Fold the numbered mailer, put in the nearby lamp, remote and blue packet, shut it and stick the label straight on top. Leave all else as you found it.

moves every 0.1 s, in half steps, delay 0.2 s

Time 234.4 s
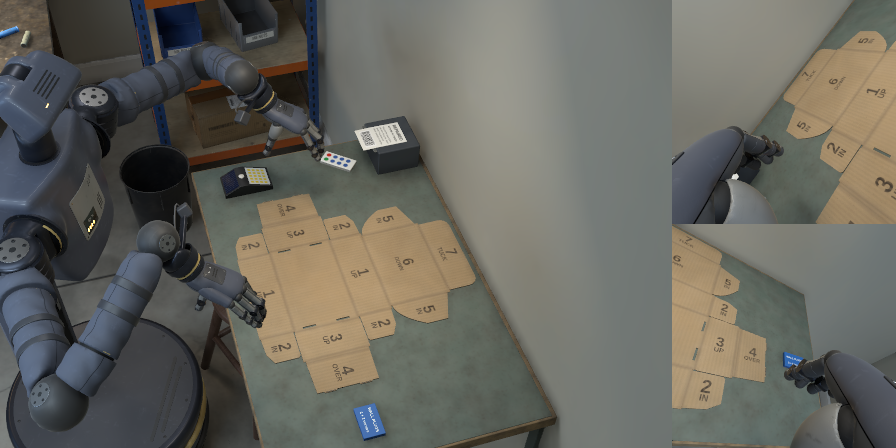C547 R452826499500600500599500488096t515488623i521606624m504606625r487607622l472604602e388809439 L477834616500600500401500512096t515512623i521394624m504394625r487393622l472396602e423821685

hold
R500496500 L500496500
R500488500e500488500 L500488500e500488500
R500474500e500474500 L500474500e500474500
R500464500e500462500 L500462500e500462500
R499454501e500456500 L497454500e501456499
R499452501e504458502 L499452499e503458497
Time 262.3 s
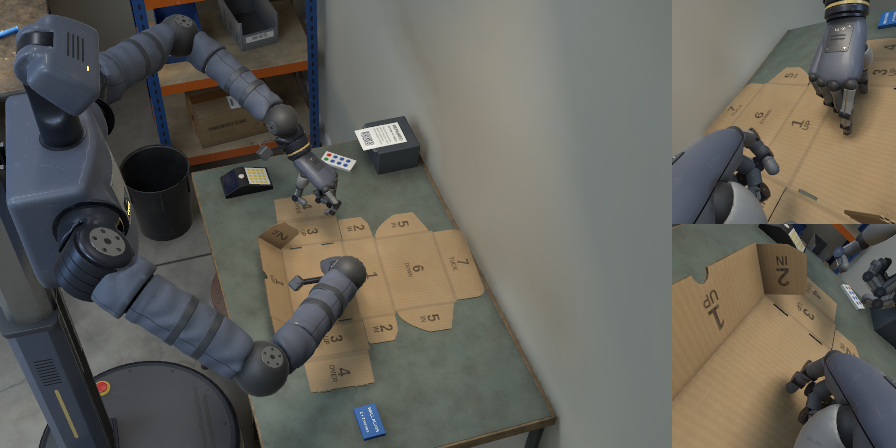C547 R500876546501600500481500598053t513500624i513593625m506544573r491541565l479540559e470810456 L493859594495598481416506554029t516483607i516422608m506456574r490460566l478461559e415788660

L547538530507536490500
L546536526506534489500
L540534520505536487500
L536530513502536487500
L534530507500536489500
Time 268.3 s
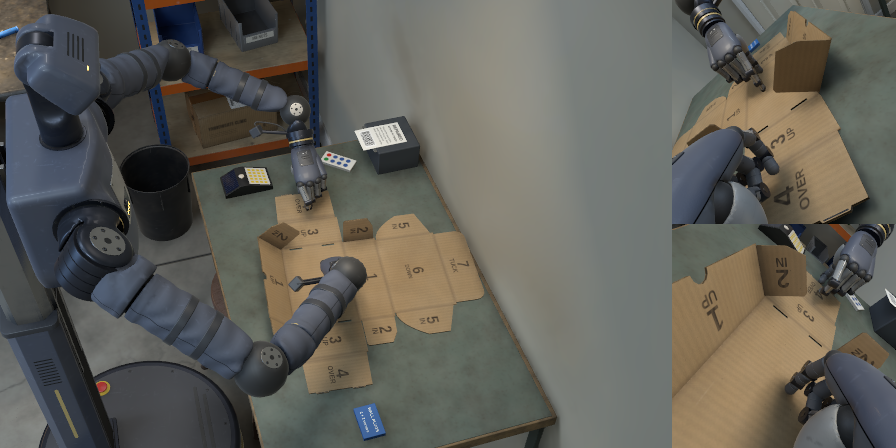C547 R499876546501600501480499598055t514497624i514591625m506544573r491541565l479540559e470811455 L483874617504599487474514596032t516487608i516422608m506456574r490460566l478461559e407801660

L510464449e510482502
L512474451t500494497
L505504485
L498534524t499496498
L494556546t499499499
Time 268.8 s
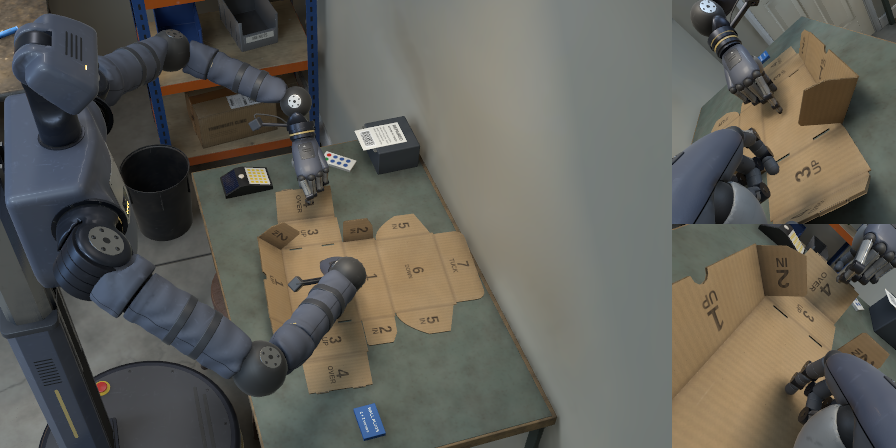C547 R499876546501600501481499598054t514498624i513591625m506544573r491541565l479540559e470811455 L484864610504599487475513596027t517481606i516422608m506456574r490460566l478461559e408797662

L496564542496500501500
L498560527489500497500t499501500
L501552513485500495500t499502500
L503534506489500497500
R496526496 L503514503t500502501
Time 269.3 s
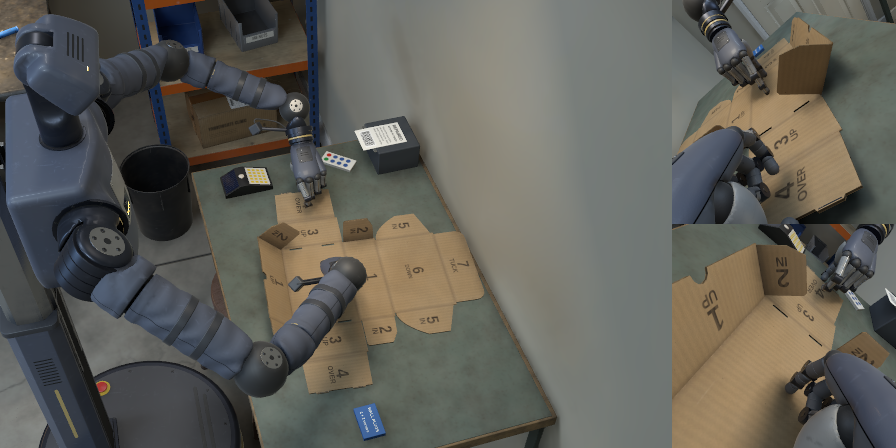C547 R499876546501600501481499598054t514498624i514592625m506544573r491541565l479540559e470811455 L483878619506598480475520595026t516481606i516422608m506456574r490460566l478461559e406805659

L503502503
hold
L503502500
L505502490t500501500
L508502476e509496497
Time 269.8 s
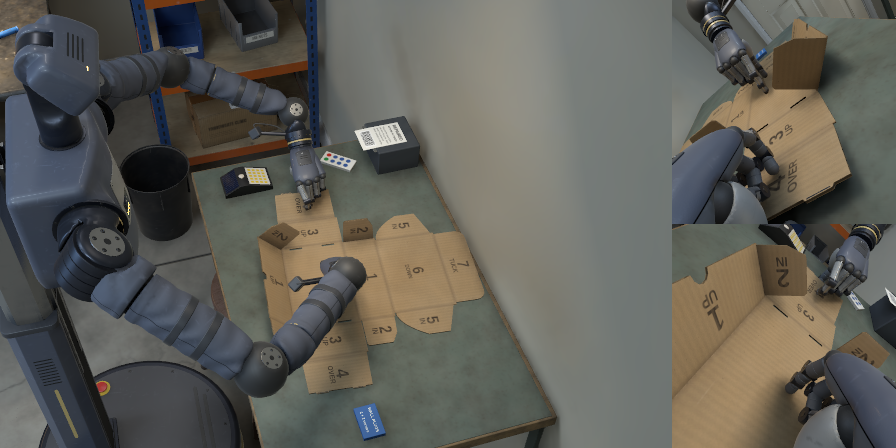C547 R499876546501600501481499598054t514498624i514591625m506544573r491541565l479540559e470811455 L482879619506597479475522594028t516483607i516422608m506456574r490460566l478461559e406806659

L510502469
L508498471
L505482479499500501500
L506460486
L508440479497500500500
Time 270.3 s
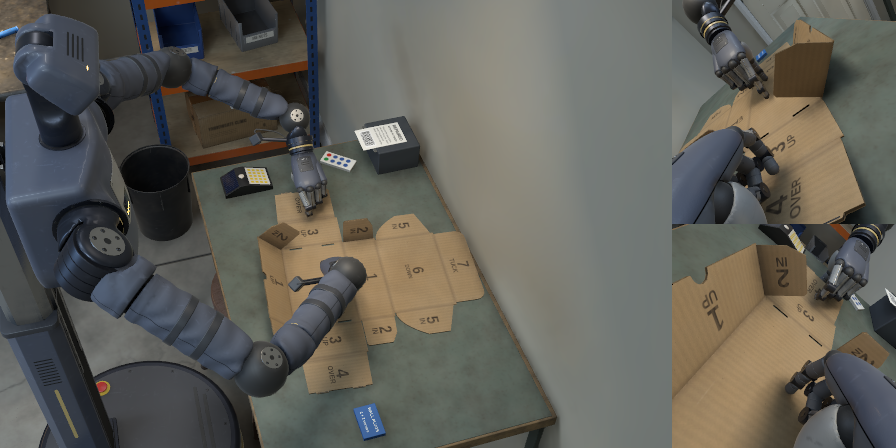C547 R499876546501600501481499598055t514498624i514591625m506544573r491541565l479540559e470810455 L483877613506597479475522594029t516484607i516422608m506456574r490460566l478461559e407805658

L510430466496500498500
L513428452496500498500e505470512
L515430442494500500500t501500500e512470508
R497526494 L515434434
L515442428497500500500
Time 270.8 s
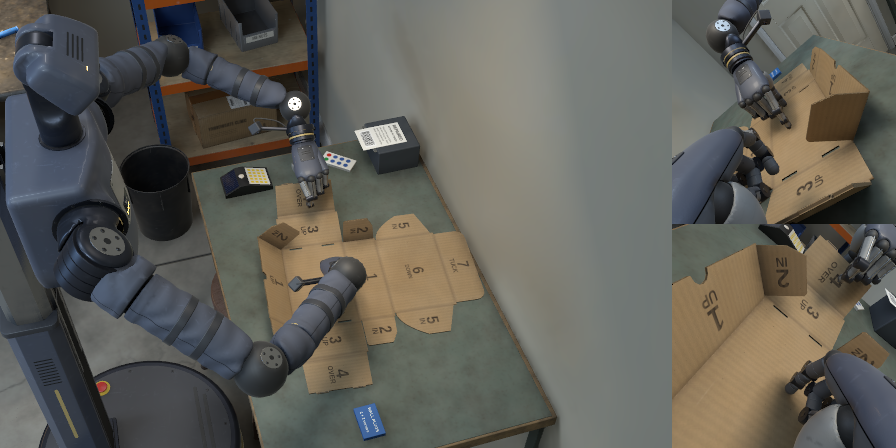C547 R499876546501600501481499598055t514498624i514591625m506544573r491541565l479540559e470811455 L485859602507597475475526593029t516484607i516422608m506456574r490460566l478461559e408798661

L518454420497500500500t500499500
L520464416
L518476417e542494477
L517486427e539494477
L512496454e525496485
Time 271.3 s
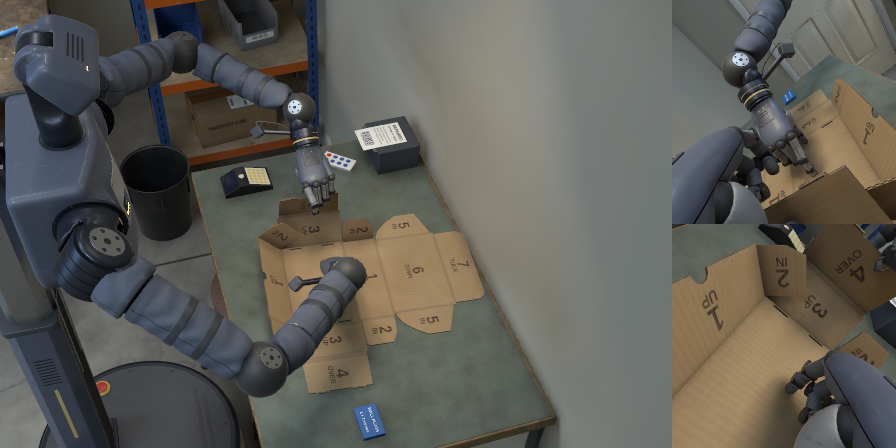C547 R499876546501600501481499598054t514498624i514591625m506544573r491541565l479540559e470811455 L489847581507596474475527593029t516483607i516422608m506456574r490460566l478461559e417795657

Le509498495
Lt500500499
hold
L504502502
hold
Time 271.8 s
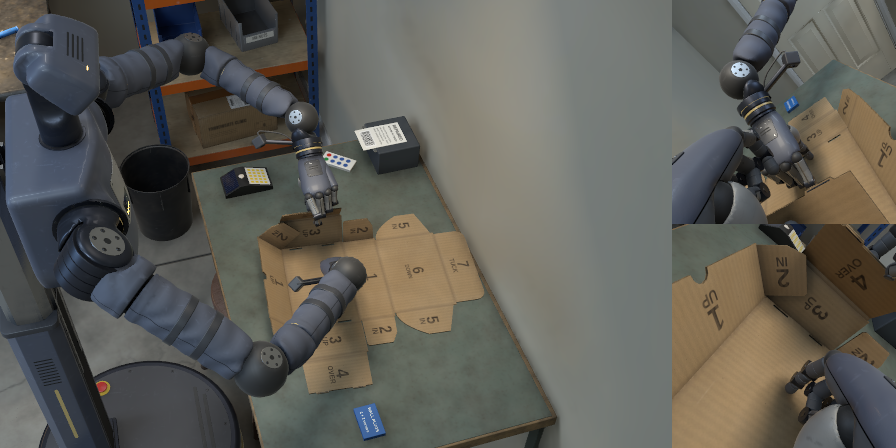C547 R499876546501600501481499598054t514498624i514592625m506544573r491541565l479540559e470810455 L490846575507596474475527593028t516483606i516422608m506456574r490460566l478461559e420795655

hold
L507502502
hold
Lt500501500
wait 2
L498502527
L492502554501500501500
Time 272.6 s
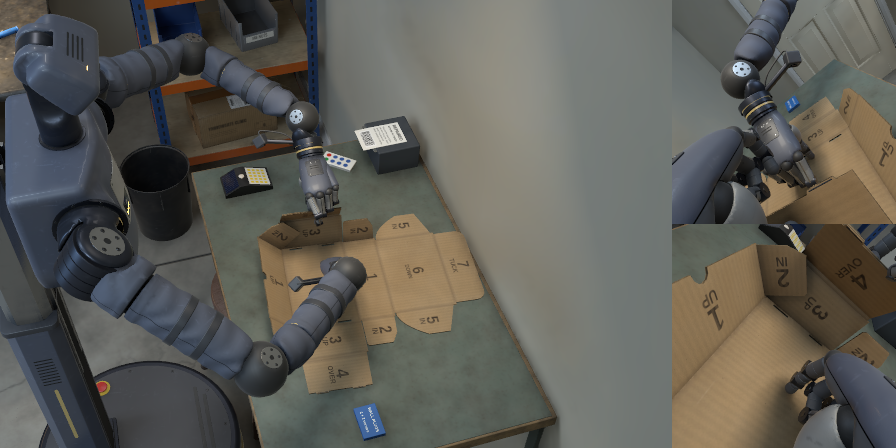C547 R499876546501600501481499598054t514498624i514592625m506544573r491541565l479540559e470810455 L490846575507596474475527593029t516483607i516422608m506456574r490460566l478461559e420795655

L489502570504500502500
L489498576508500503500t499501500
L490488577513500505500e474470525
L492478568517500506500
L499470525522500506500t500499500
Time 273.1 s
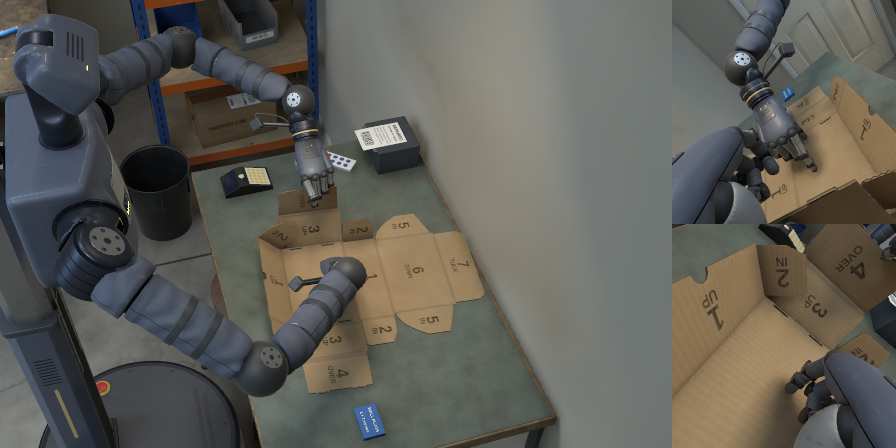C547 R499876546501600501481499598054t514498624i514592625m506544573r491541565l479540559e470811455 L487845593506598480475521594030t515484607i516422608m506456574r490460566l478461559e412791661

L506470486522500506500
L509482478514500503500
L506496492506500503500
hold
hold
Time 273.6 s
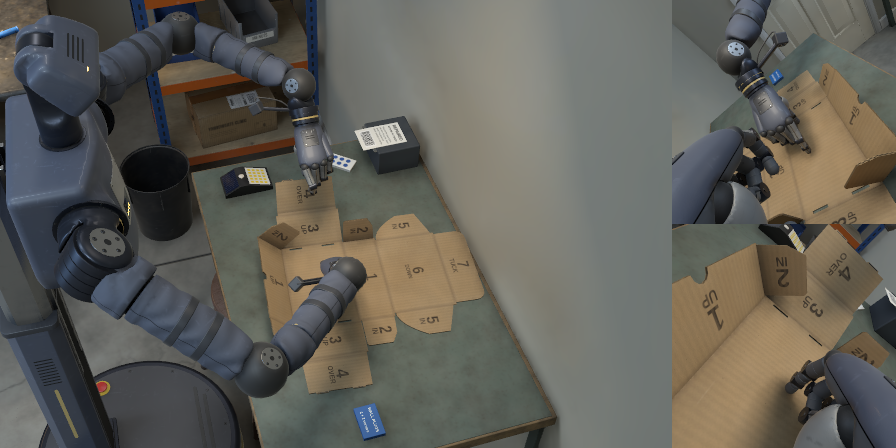C547 R499876546501600501481499598054t514498624i514592625m506544573r491541565l479540559e470811455 L487839595502600494474507596029t515483607i516422608m506456574r490460566l478461559e415785661

hold
Lt501502504i500497505m500500504
Lt502509512i502488514m499496522
Lt501519516i503479516m499474543
Lt498524511i505478509m500448544
Lt499518504i505489503m501445526
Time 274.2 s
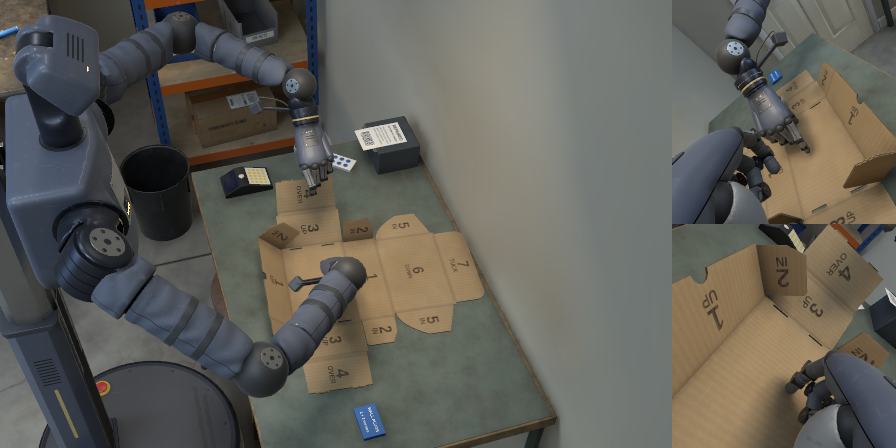C547 R499876546501600501481499598054t514498624i514592625m506544573r491541565l479540559e470811455 L487839595502600494474507596039t517489616i516413619m505456589r490460566l478461559e415785661

Lt500510500i505495500m501466507
Lt500504500i503498500m501483500
Lt499502500
hold
hold
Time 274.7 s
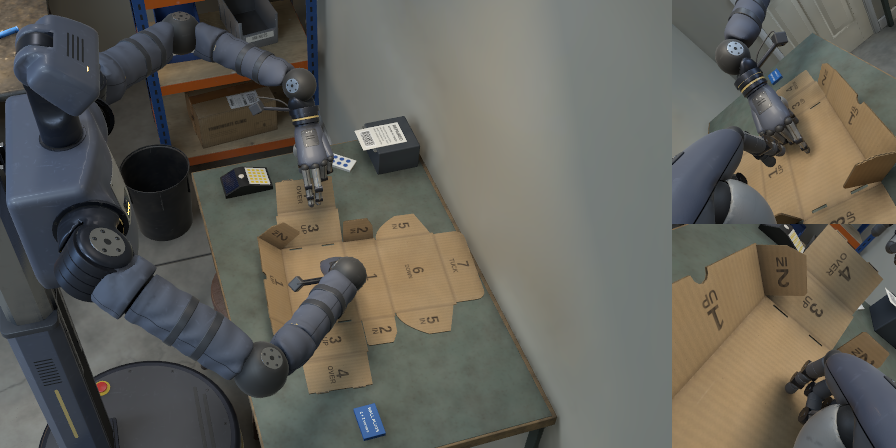C547 R499876546501600501481499598054t514498624i514592625m506544573r491541565l479540559e470811455 L487839595502600494474507596096t516512623i523395624m506396626r490460566l478461559e415785661

R496490496t501506500i501498500e504486493 Lt500496501i500506501m500503499
R496454496t501510501i501494501 Lt500488501i500507501m500512499
R501412499501504501500t501515500i501486500m500500498r499500498l500500498 Lt500488501i500507501
R497396491503508503500t500499500i500501500m500500501r499499501l500499501 L499500496t500495501i500505500m500506500
R494418481504520504500m500500502 L499510482t500501499i500505500m500503501
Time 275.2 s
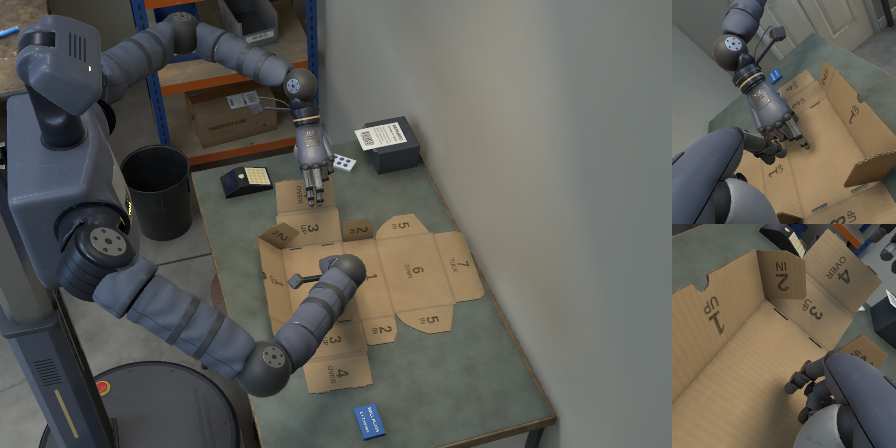C547 R499870545500600500481500598045t515505625i515588626m506544573r491541565l479540559e472806452 L487839595502600494474507596089t515506624i523401625m506401625r490460566l478461559e415785661

R492450474505530509500r500500502l500500502 L503526468503500500500t500501499
R494474470507534513500 L504540455t500498499m500502500
R493484469509536513500 L506546445504500502500t500498500i500501500m500502500
R493488469508536512500e473488451 L505548444t500491501i500505501m500505500r500499498l501499499e536514472
R490490469508536512500e473486454 L505546444503500500500t500499500i501500500m500499500r500499500l500499501
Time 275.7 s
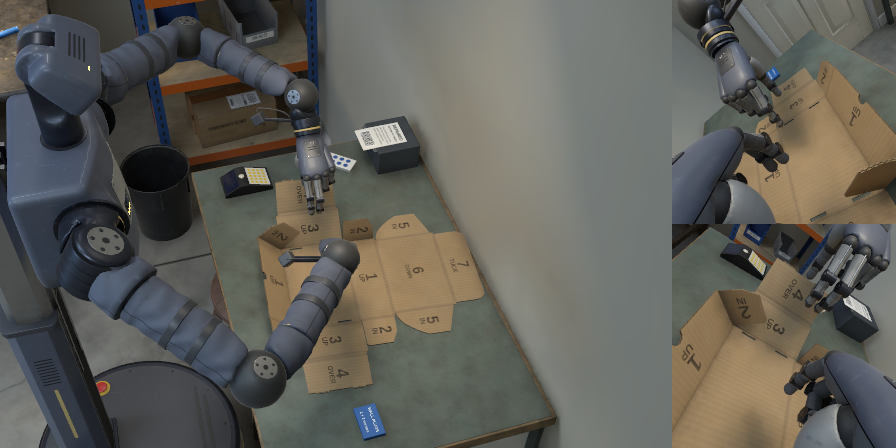C547 R497854540493600506504495600049t515503624i515590626m506544574r490540566l479539560e468801440 L488845588501600495474505596079t515501624i523407625m506407625r490460566l478461559e420788657

R491488470508536512500 L505548446504500499500i500499500m500498500l500500501
R491490470508536512500 L505550446504500502500r500500501
R490490469507536510500 L503552451504500502500
R487494468507536510500 L503558456
R481500468508534512500 L502564470501500499500
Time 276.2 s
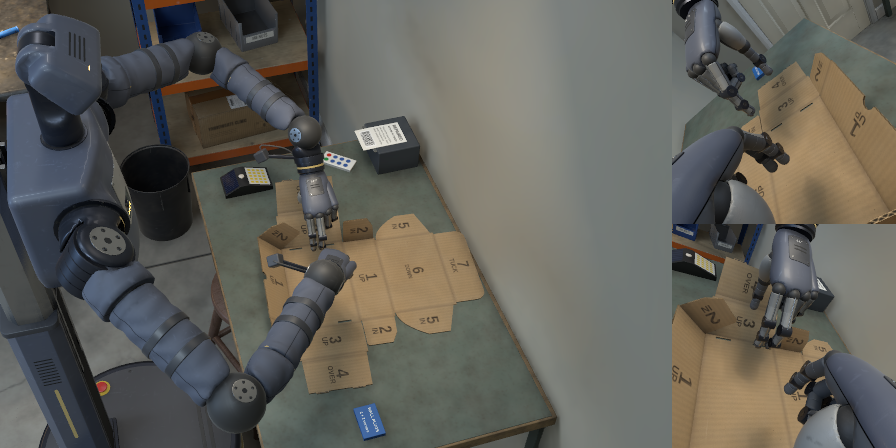C547 R495850532487598517538489592049t515503624i515590626m506544574r490540566l479539560e460797428 L489858573500600499474501597077t515499624i523407626m506407625r490459566l478461560e429793648

R476506468508534512500 L500566486
R470516468507536513500 L500558497e502526485
R464524468507536513500 L500546500e503516489
R460530466508536512500 L500534500e500516492
R457532463508536512500 L499528499
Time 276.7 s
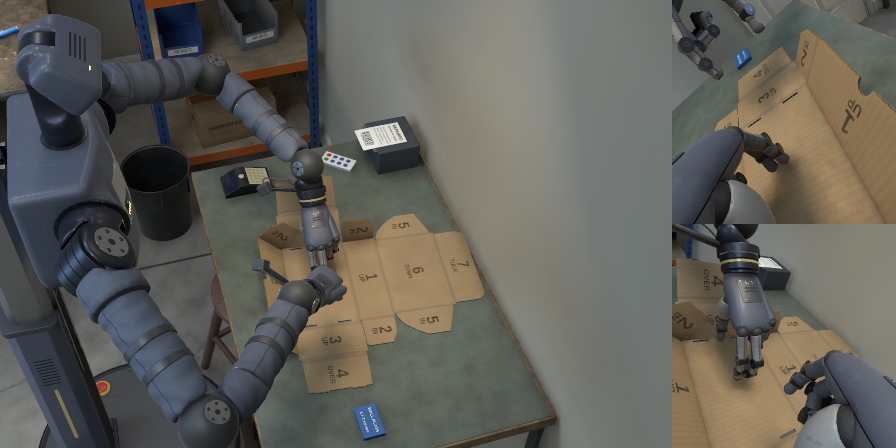C547 R488852524484595528567489574049t515503624i515590626m506544574r490540566l479539560e449796418 L489874568500600500474500597077t515499624i523407626m506406625r490459566l478461560e432801643

R456534464508536512500 L497524503
R460534466508536512500
R463536466507536513500 Lm500497501
R467536468507536513500 Lm500496501
R489542477508536512500 Lt500498500i501499499
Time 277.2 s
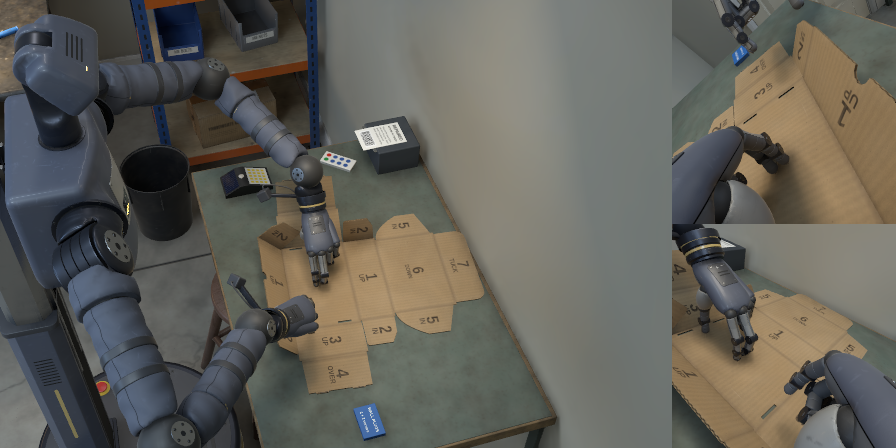C547 R476860515486591540588493547049t515503624i515590626m506544574r490540566l479539560e435796410 L490876567501600499474501597078t515501624i523407626m506409625r490459566l478461560e432802642

R516550485507536510500 Lm500495501
R540556499505528509500
R556550508503518506500 Lt500497501
R565520511e527524524 Lm500494501
R566488512e539500518 Li499500501m499494502
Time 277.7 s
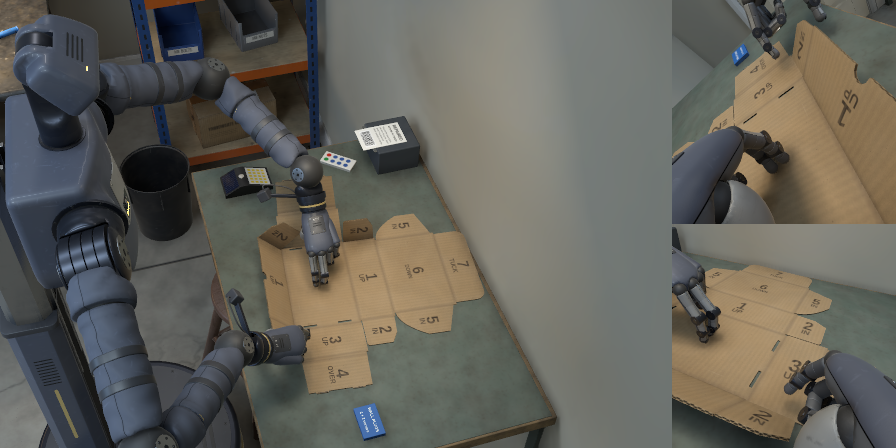C547 R478872511491587549598499519049t515503624i515590626m506544574r490540566l479539560e431806412 L490876567501600499474501597078t515501624i524407625m507409624r490459566l478461560e432802642

R564468522500502500500 Lt500497501m499493502
R557466535t500501500 Lt500496501
R542470551498500504500
R526478566498498507500t501502500 Lm499492501
R506492574498500507500 Lt500499500i500499500m500495501
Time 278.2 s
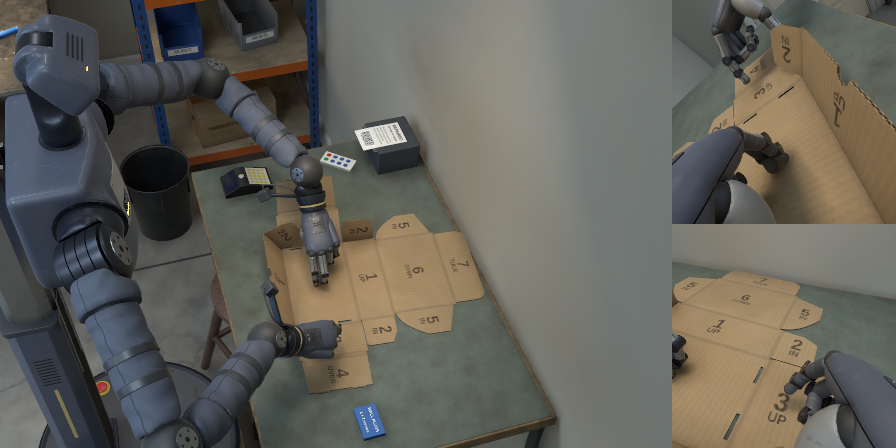C547 R494868517492587549599500517050t514502624i515590626m506544574r490540566l479539560e442808419 L490876567501600500474501597078t515500625i523406626m506408625r490459566l478461560e432802642

R488506572497500508500 Lt500495500i500501500m500500501r500500499l501500499
R474518563500500508500 Lt500491500i500504500m500503500r500500497l501500497
R467528553498500507500t503501501 Lt500491501
R468532536498502504500e498530527 Lt500492501m500502500r500500497l501500497
R474528522t503500500 Lt500493501m500500501r500500497l501500497
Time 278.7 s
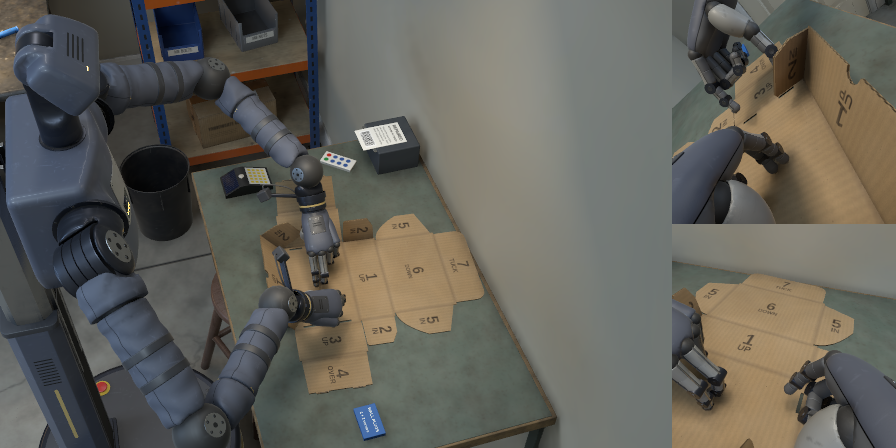C547 R491868534485586548598507517048t514504624i515590626m506544574r490540566l479539560e447819431 L490876567501600499474501597078t515501624i523407626m507409625r490459564l479461558e432802642

R485518511t502499500 Lt500494501i500502501
Lt500496500i500501500m500499501r500499498l500499499
Rt500497500 Lr500499500
R503504500 Lr500500501l500499501
Rt500496499 Lt500497501m500498501r500500502l500500502
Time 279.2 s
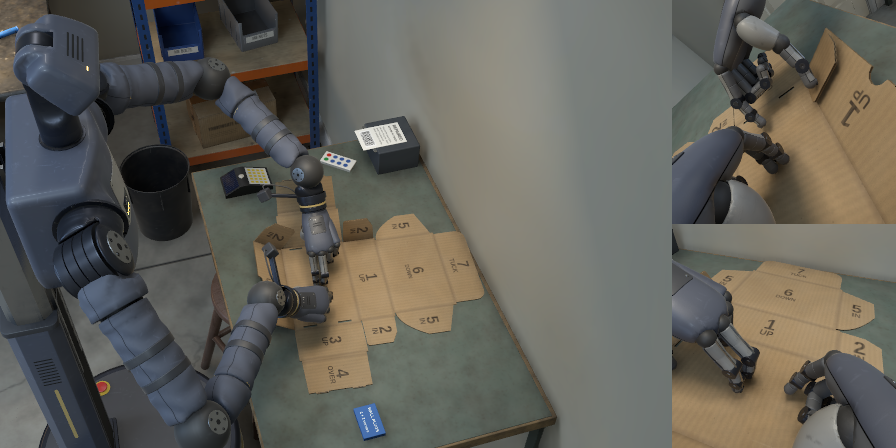C547 R486872538485586548598508517047t516505625i515590626m506544574r490540566l479539560e447822434 L490876567501600499474501597078t515501624i523407626m507409625r490459561l479460555e432802642

Rt499496499
Lr500500502l500500502
R509486495500498500500t499502496i501493490
R518462481500496497500t500509489i501489484 Lt500497500
R522444471496490493500t499512484i501490484 Li500500501r500500501l500501501
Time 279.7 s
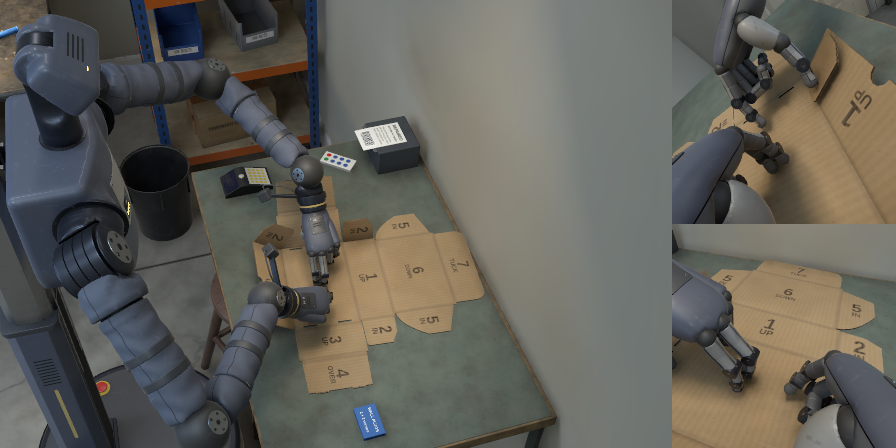C547 R486872538484586548598508517048t517504624i515590625m506544574r490540566l479539560e447821433 L490876567501600500474501597078t515501624i524407625m507409624r490459563l479460557e432801642

R517440471489478491500t499505490i500498492
R509446475485470490500t499503493i500499497
R502456476485468490500t499501499i500499500 Li500500499
R497468476488468490500t500505499i501494499m500500497r500500498l500500498
R495476477489466491500t500501500i500499500m500499500r500500499l500500499
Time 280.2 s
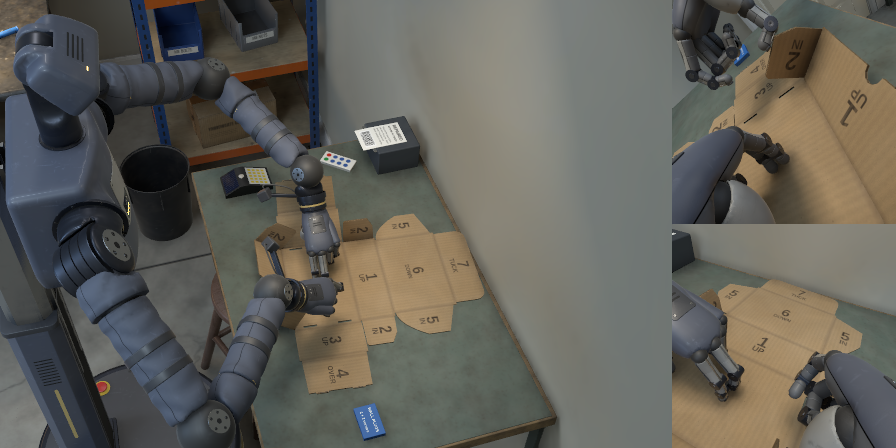C547 R489858531484591538594503533030t516515609i516578608m506544574r490540566l479539560e451808426 L490876567501600499474501597078t515501624i524407626m507409625r490459564l478461558e432802642

R497482479489466491500t501506498i501495498m500500498r500500498l500500498
R502486479490466490500t501499498i500503499m500500502r500500501l501500501
R519500482492466488500m500500501
R542516486493466487500i499503501
R560530488495466488500
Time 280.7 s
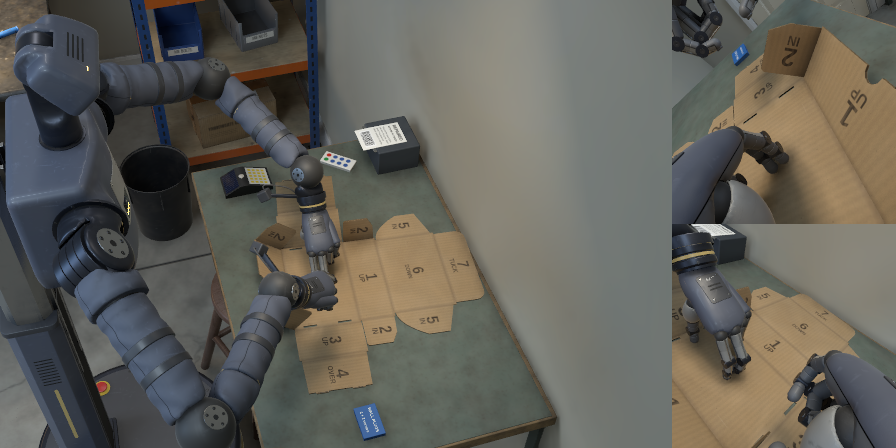C547 R488852524484596523580499560025t516519607i516575607m506544574r490540565l479539559e452799421 L490876567501600500474501597078t515501624i524407625m507409624r490459564l478461558e432802642

R568536488496466487500
R570536490498466486500
R570536490498466486500
R568538488496464487500
R567536490496464487500
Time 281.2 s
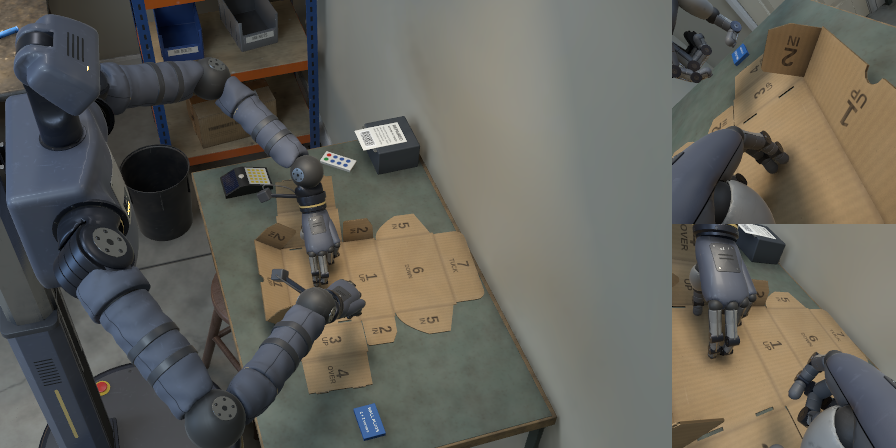C547 R504860520489598515557493582028t516517607i516577608m506543574r490540566l479539560e457799426 L490876567501600500474501597078t515501624i524407625m507409624r490459564l478461558e432802642

R562536494499466487500
R555534495499466487500
R545532499500464489500
R538530506503464489500e521520546
R531532510505466490500
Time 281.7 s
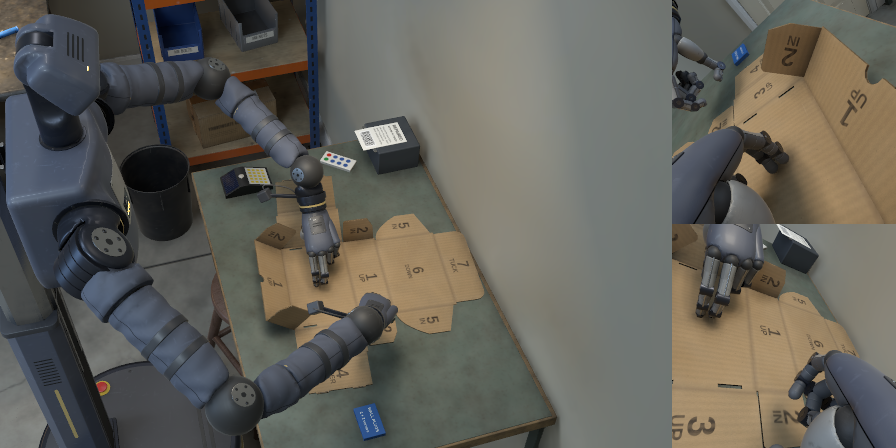C547 R520869517496599511527490596028t516517607i516577608m506543574r490540566l479539560e463806437 L490876567501600500474501597078t515501624i524407625m507409624r490459564l478461558e432802642

R527536511503468492500
R518538511502478493500
R508536509502490496500
R503528509
R501514513
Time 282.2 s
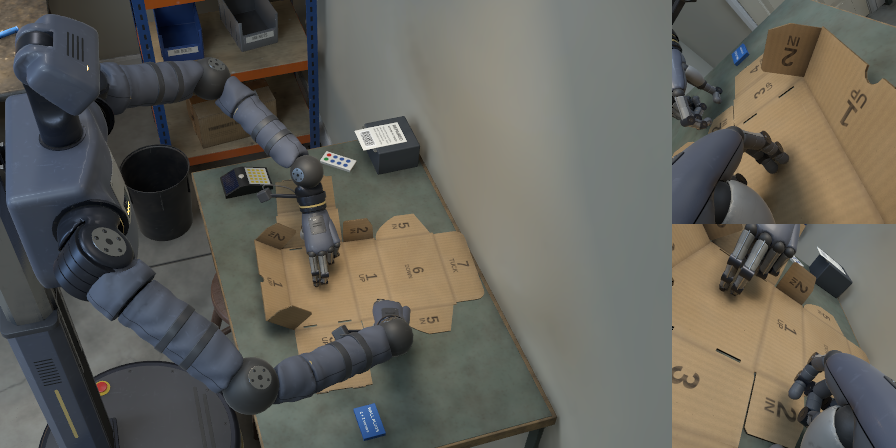C547 R526878520500599514501486599028t516517607i516577608m506543574r490540566l479539560e467811449 L490876567501600500474501597078t515501624i524407625m507409624r490459564l478461558e432801642

R500504514
R498504515
R501504513t499499500
R501502510
R500494508
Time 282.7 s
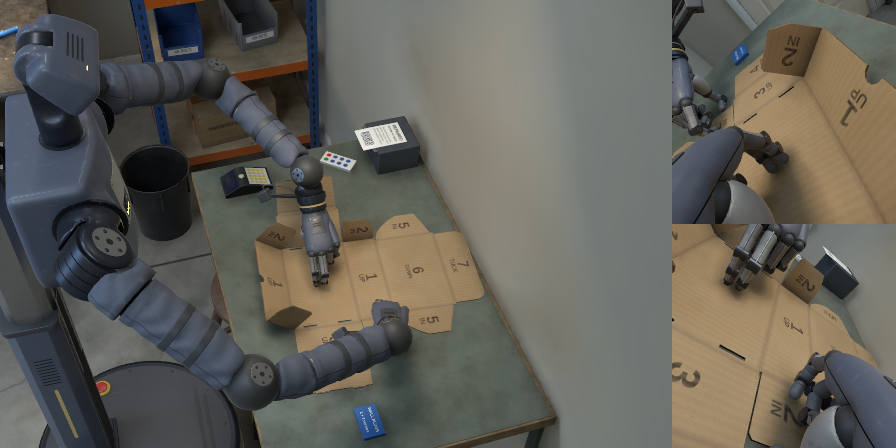C547 R525880522501599514500486599029t516516607i516577608m506543574r490540566l479539560e467812450 L490876567501600500474501597078t515501624i524407625m507409624r490459564l478461558e432801642

R501482510
R501466516
R498450527t501502499
R496446542t501503499
R492454556t501504499e518478511
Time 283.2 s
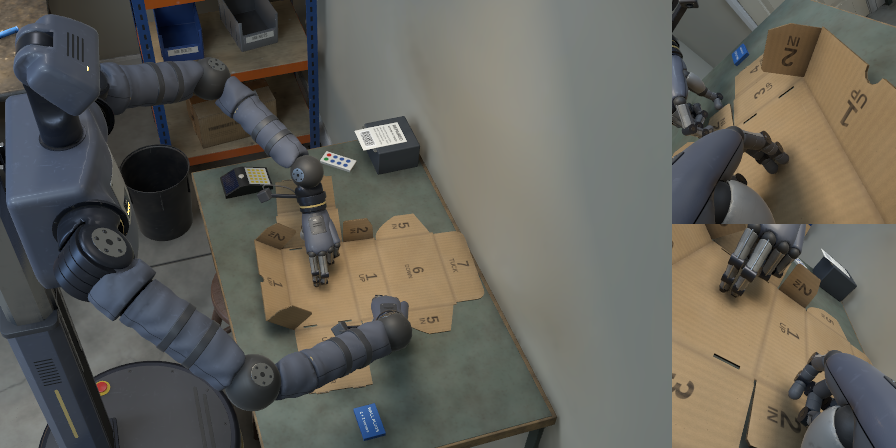C547 R525875524501599514500486599031t515514608i516577608m506543574r490540566l479539560e468809448 L490876567501600500474501597078t515502624i524407625m507409624r490459564l478461558e432802642

R489470568
R487488575t501504499
R487512577
R489532570
R492548556
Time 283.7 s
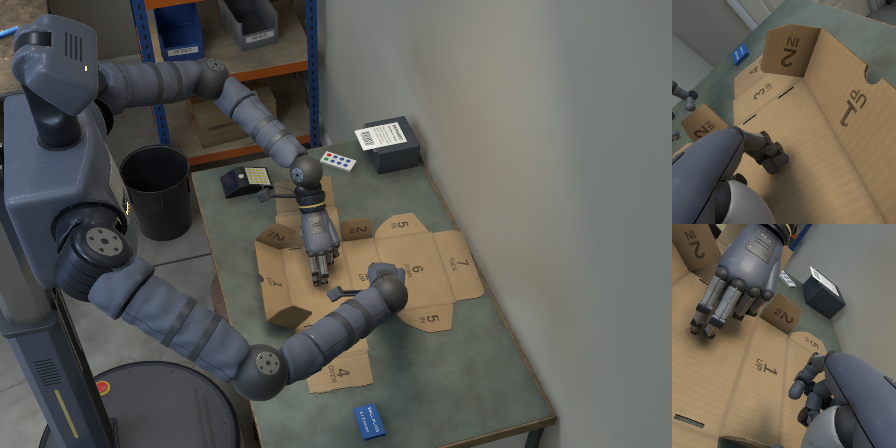C547 R523863539501599514500486599026t516519606i516577608m506543574r490540566l479539560e472806454 L490876567502600500474501597078t515502624i523407625m506410624r490459564l478461558e432802642

R494556544t500496501
R497548535t500497501
R498542527
R499530517t499498500
hold
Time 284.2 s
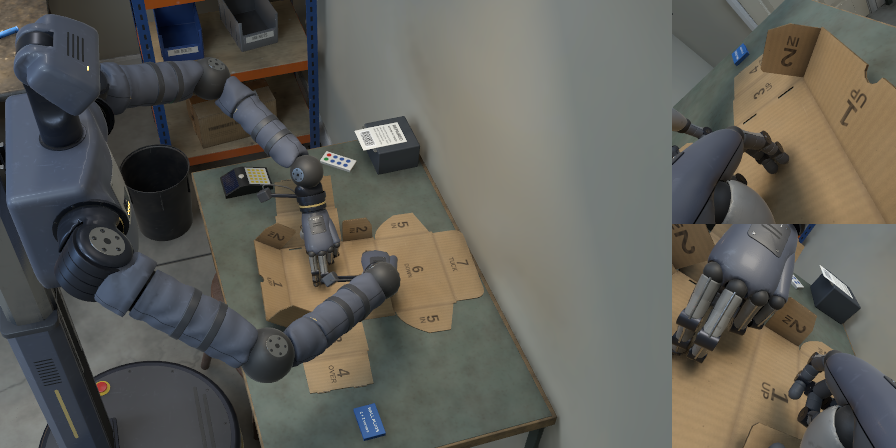C547 R520874551500599514500486599028t516517607i516577608m506543574r490540566l479539560e472813465 L490876567501600500474501597078t516502624i524407625m507409624r490459564l478461558e432801642

R504504502
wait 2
Rt500499500
hold
R506506500
hold
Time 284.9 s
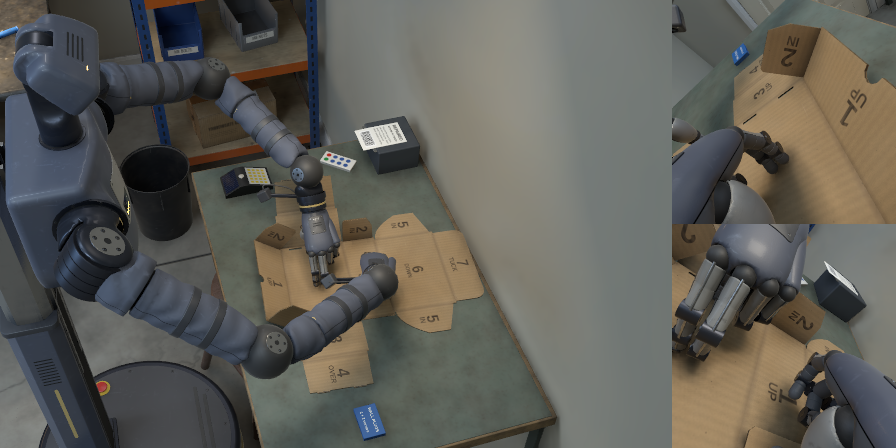C547 R520877553500599514500486599029t516516607i516577608m506543574r490540566l479539560e472813466 L490876567501600500474501597078t516502624i524407625m507409624r490459564l478461558e432801642

hold
hold
R508478482t501500500e508482479
R511450462
R512430445500498500500
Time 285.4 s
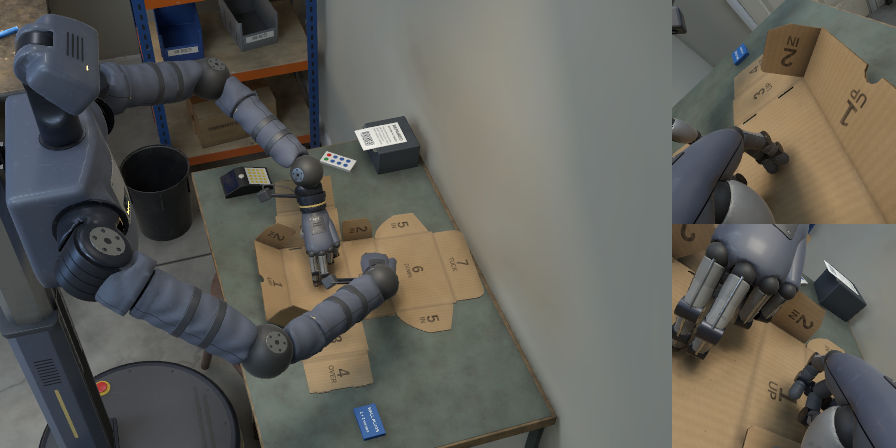C547 R520877552500599514500486599029t516516607i516577608m506543574r490540566l479539560e472812465 L490876567501600500474501597078t516502624i524407625m507409624r490459564l478461558e432801642

R505430432t500501500
R500446415
R489472401500496503500
R481496395500494503500e465486421
R475512394e457488422
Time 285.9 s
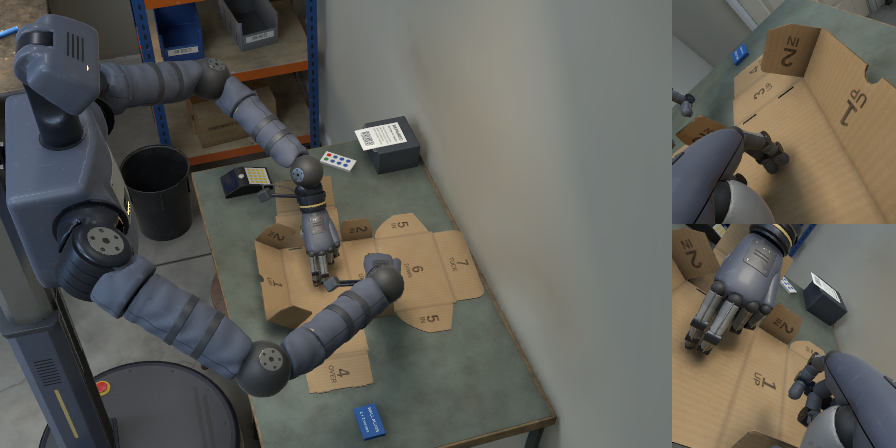C547 R521861534501599514499486599028t516517607i516577608m506543574r490540566l479539560e469804446 L490876567501600500474501597078t516502624i524407625m507409624r490459564l478461558e432802642

R471528399499494501500e454492430
R467538403499494501500e454494439
R465548407500494500500e452496446
R463552411501494501500
R467554427500496503500
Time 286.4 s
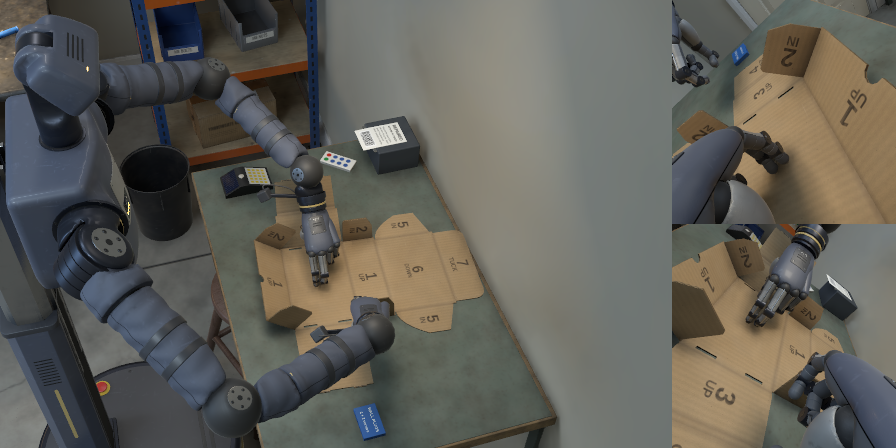C547 R512866506500599514494486599028t516517607i516577608m506543574r490540566l479539560e457802427 L490876567501600500474501597078t516502624i524407625m507409624r490459564l478461558e432802642

R475554447499496501500
R487548477
R496538498
R501522510
R502510514
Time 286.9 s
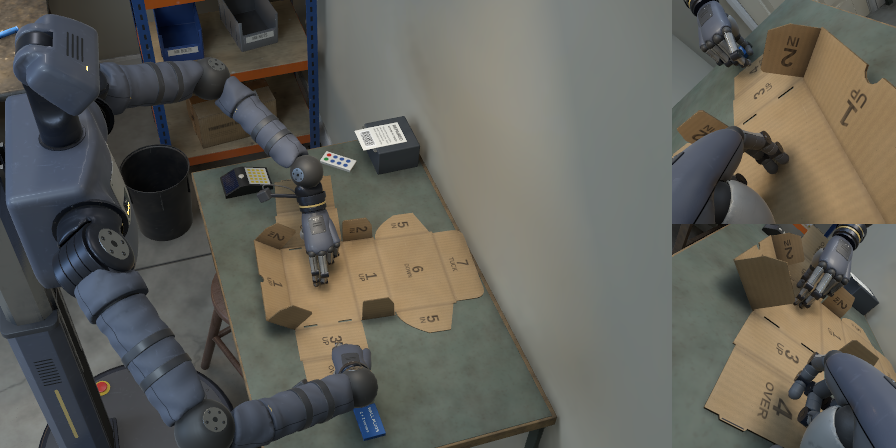C547 R505879492499599514491486599028t516517607i516577608m506543574r490540566l479539560e451805424 L490876567501600500474501597078t516502624i524407625m507410624r490459564l478461558e432802642

R499506517
R498504515
R500496511
R501482510
R501466513
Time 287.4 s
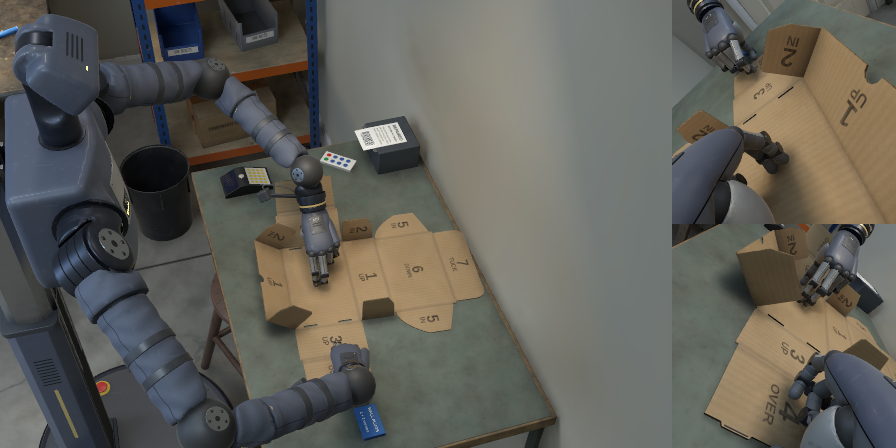C547 R504880495499599514491486599028t516517607i516577608m506543574r490540566l479539560e451805424 L490876567501600500474501597078t516502624i524407625m507410624r490459564l478461558e432801642

R499454520t500501499
R498452530
R496456539e510482499
R493462545t499503498e514486503
R493472545t499504498
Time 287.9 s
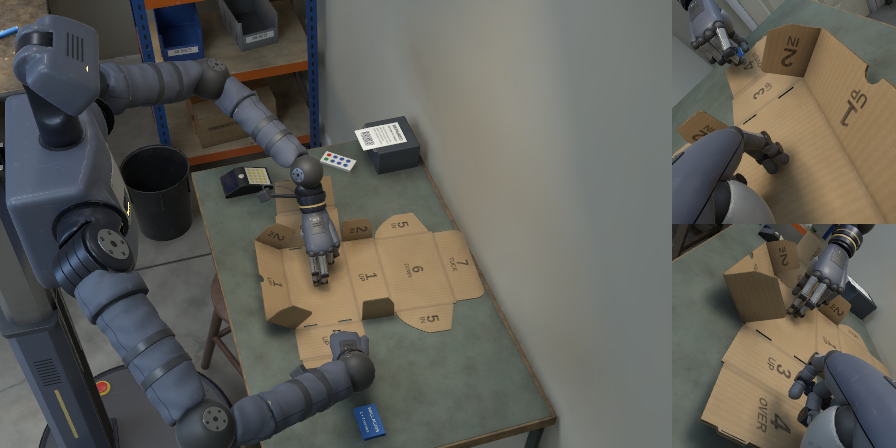C547 R504870498500599513491487599031t516514608i516577608m506543574r490540566l479539560e452801422 L490876567501600500474501597078t516502624i524408625m507410624r490459564l478461558e432802642

R500498514t499504498
R508528476t499504498
R512552454503500503500
R511558457504500502500
R510556469510500502500t500498501
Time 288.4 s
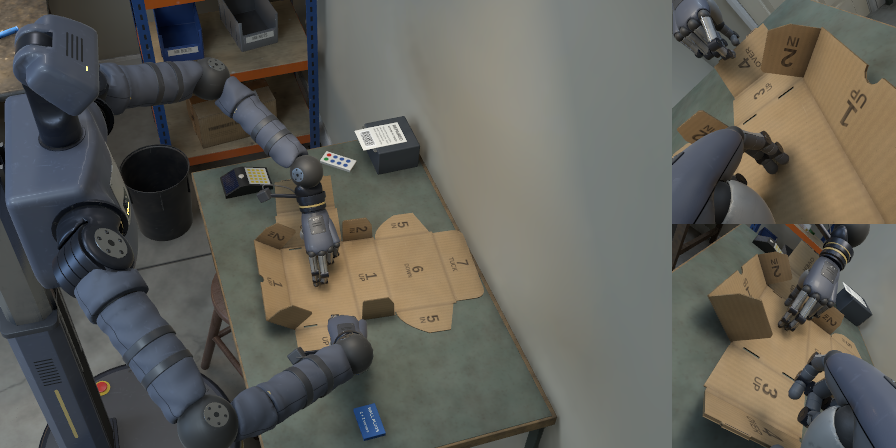C547 R504868499499599514491486599027t516518606i516577608m506543574r490540566l479539560e452801422 L490876567501600500474501597078t516502624i523407625m507410624r490459564l478461558e432802642

R506550483515500502500t501497501
R504532493513500502500
hold
hold
hold
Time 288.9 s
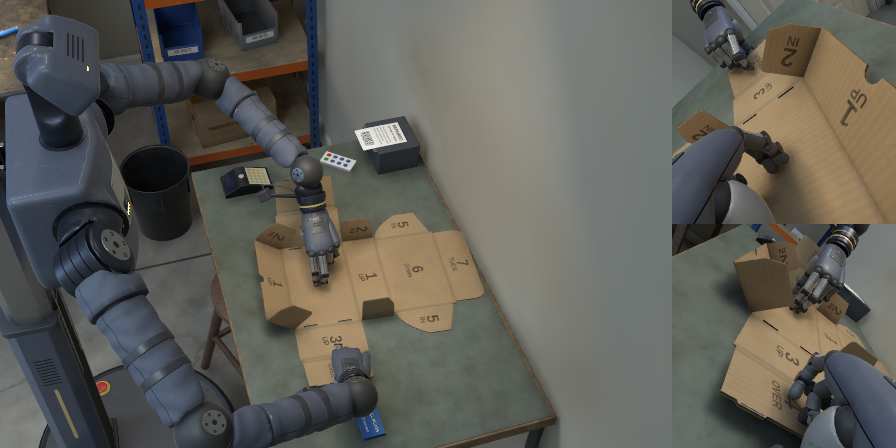C547 R505879493498597523491477597028t516517607i516577608m506543574r490540566l479539560e450807424 L490876567501600500474501597078t516502624i524407625m507410624r490459564l478461558e432802642

R501502513
R499502525
R496502531
R498498530e508496506
R499480523
